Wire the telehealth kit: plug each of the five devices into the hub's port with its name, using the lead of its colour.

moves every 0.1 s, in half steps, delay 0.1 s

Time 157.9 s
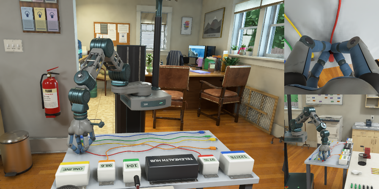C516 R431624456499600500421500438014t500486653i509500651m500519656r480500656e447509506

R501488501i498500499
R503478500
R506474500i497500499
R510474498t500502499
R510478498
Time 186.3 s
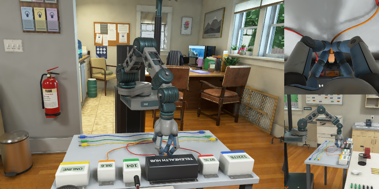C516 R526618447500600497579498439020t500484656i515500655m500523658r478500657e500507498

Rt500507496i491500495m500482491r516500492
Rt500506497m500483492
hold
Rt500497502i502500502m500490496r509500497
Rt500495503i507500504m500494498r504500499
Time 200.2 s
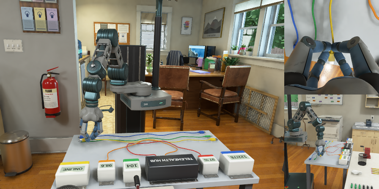C516 R437615470494600494471493405014t500488653i510500652m500522658r479500658e452497521

R500490492496466507500t500495502i506500503m500493497r506500497
R498490493496466507500t500495503i507500504m500494498r506500498
R497490492496464507500t500496502i505500503m500493497
R497490492495464509500t500502499i497500498m500487494r513500494
R497492492495466509500t500507497i491500495m500482492r518500492
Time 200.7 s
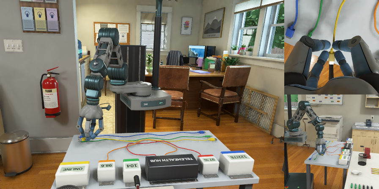C516 R437612467490599488505488401019t500484656i515500655m500522658r478500658e453495524

R497492492496466507500t500506497
R498492490496464507500m500483492r517500492
R500492489496464507500i496500499m500482492r517500492
R498494490496466507500t500502499i496500498
R497494489496466507500
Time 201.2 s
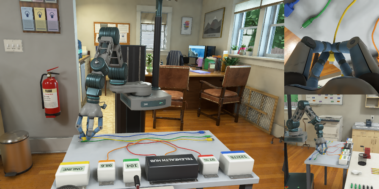C516 R436610464488597480538486409014t500488654i510500652m500522658r479500658e453494526

R497496486496464507500
R496496483495464509500m500482491
R496498475492468512500
R496502463489470515500
R495506455488470516500
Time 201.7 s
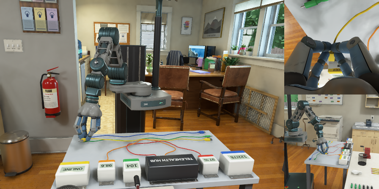C516 R435609459487595472563486424014t500488654i509500652m500522658r479500658e453494526

R495510452488470516500e499524486
R495514452495474512500e496528478
R494516456504482504500e494526462
R497518456515490495500e491528451
R498520460524496489500
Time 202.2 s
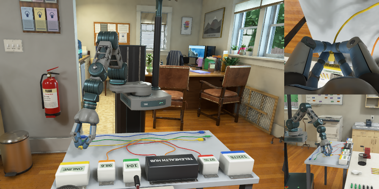C516 R434613446486593466580490441014t500488654i509500652m500522658r479500658e452500520

R498518463528500487500
R500516462528502487500
R503514462528500487500
R503512464528500487500
R503510476519500491500
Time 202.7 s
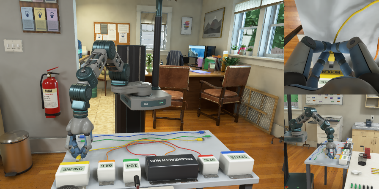C516 R434617437498600491580497440014t500488654i509500652m500522658r479500658e450512503

R501504490
hold
hold
Rt500499501i501500501m500488495r512500495
Rt500496502i507500503m500493497r506500497
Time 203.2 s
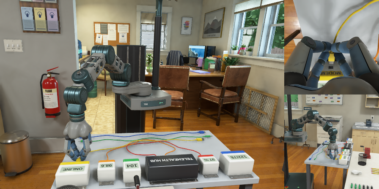C516 R434618435501600497580498439014t500488654i509500652m500522658r479500658e450517497

Rt500496502i506500503r507500497
Rt500501500i500500501m500488495r511500495
Rt500505497i492500496m500482491r517500492
Rt500506497i490500495m500481491r518500491
Ri493500496
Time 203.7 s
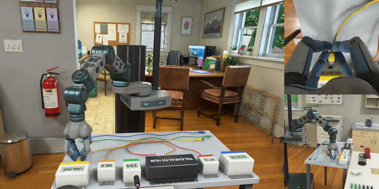C516 R435618435501600497580498439015t500488654i511500653m500522658r479500658e450517497

hold
hold
R498500496500498500500r518500492
R497500489500496500500
R498500487
R500500489
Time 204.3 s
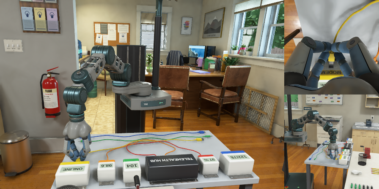C516 R434618433501600497581498441014t500489654i510500653m500522658r479500658e450519496

R500500492
R501500490
R504500490
R502500491
R500498494
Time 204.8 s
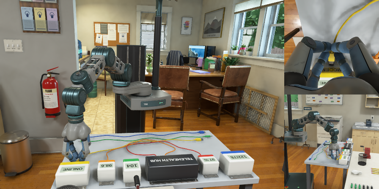C516 R435618431501600497581498441014t500489654i510500653m500522658r480500658e450520495

R500498494
R500498492494500500500
R502500489490498499500
R501500487487498499500
R501500484486500498500
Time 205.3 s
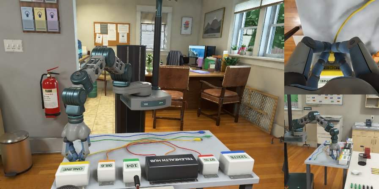C516 R434618429501600493581495441014t500489654i510500653m500522658r480500658e450520495

R504500484486500498500
R505498480484500499500
R503498476486500498500
R503498473486500498500
R502500483490500499500
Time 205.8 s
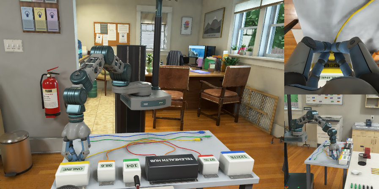C516 R435619427503599484581488442014t500489654i510500653m500521658r480500658e448518498

R502498491
R501498496
R500498500
hold
R501500499
